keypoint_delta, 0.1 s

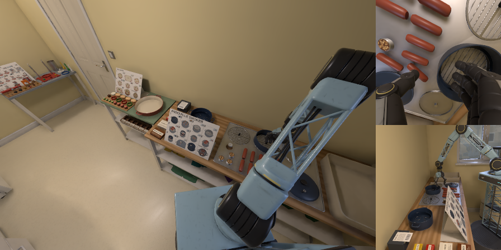R 643 809 514, 2 100 -2, 11 2 99, 79, tips 0 -59 176, 30 47 178, 0 44 178, -30 44 178. Base. Camera 933, 0 74 67, 100 0 0

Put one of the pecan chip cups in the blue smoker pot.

R478506452518501519487500481t500510500i500488500m500488500r500489500 B500500500
